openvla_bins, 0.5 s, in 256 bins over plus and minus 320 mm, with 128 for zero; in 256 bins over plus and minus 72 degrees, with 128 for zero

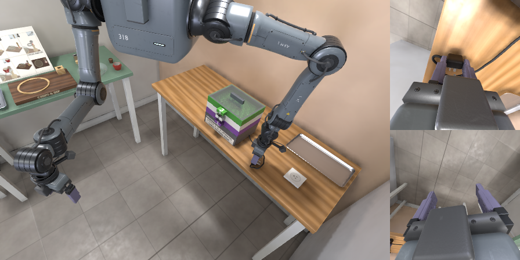R -469 228 726, -7 68 73, -96 -25 14, 94. L 313 147 1046, -7 69 72, 58 -56 59, 39. Base. Camera 876, 7 -68 -73

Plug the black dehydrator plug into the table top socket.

128 128 128 128 128 128 255 139 134 123 132 92 90 78 128 128 128
